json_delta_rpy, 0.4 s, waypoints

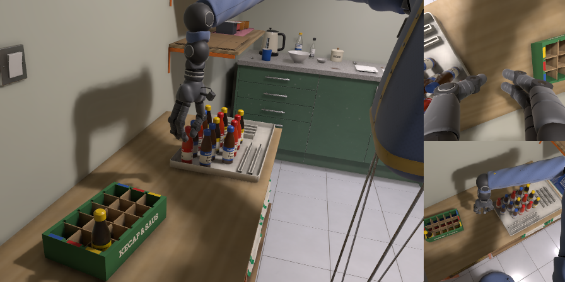R 691 -188 200, 3 8 -100, 37 92 9, 30, tips 0 -27 176, 15 26 178, -15 26 178. Base. Camera 288 879 663, 26 -88 -39, -95 -31 7

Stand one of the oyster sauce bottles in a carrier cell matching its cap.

{"arm": {"position": {"x": -14.4, "y": -158.3, "z": -6.1}, "rotation": {"roll": -0.3, "pitch": 0.3, "yaw": -6.7}, "thumb": {"thumb_x": 0.0, "thumb_y": 0.4, "thumb_z": 0.3}, "index": {"index_x": 0.0, "index_y": 0.1, "index_z": -0.1}, "middle": {"middle_x": 0.0, "middle_y": 0.4, "middle_z": 0.1}}}
